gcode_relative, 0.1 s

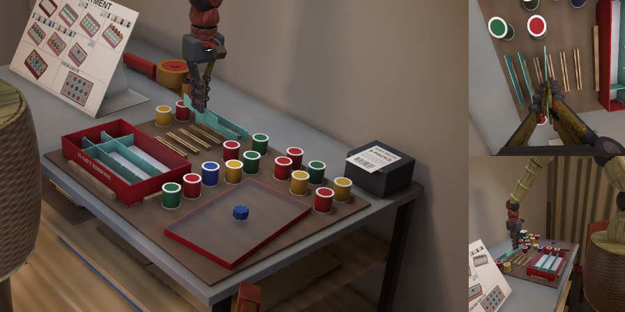R 652 -112 112, 1 1 -100, -96 29 0, 1. Base. Camera -626 -1236 913, 69 54 -49, 64 -76 7

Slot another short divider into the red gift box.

G91 G1 X-14.4 Y2.4 Z0.4 A-0.2 B0.2 C-4.1 S0.0
